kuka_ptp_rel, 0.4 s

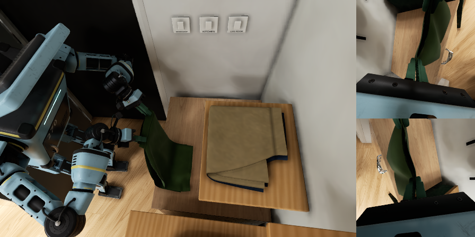R joints 104 32 -83 125 44 -81 0, 503 -44 962, 61 26 -75, 78 -4 62, 5. L joints 78 30 -51 128 37 -96 -29, 505 87 971, 60 -25 -76, -77 4 -63, 4. Torso joints 412. Base. Camera 795 -425 1817, -15 50 -86, 99 11 -10

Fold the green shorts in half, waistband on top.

R: PTP_REL {A1 1.22, A2 -0.23, A3 1.76, A4 -5.00, A5 2.39, A6 2.32, A7 -3.56}
R: GRIP(0.0)
L: PTP_REL {A1 3.37, A2 -1.71, A3 0.79, A4 -5.98, A5 1.51, A6 1.38, A7 -3.28}
L: GRIP(0.0)
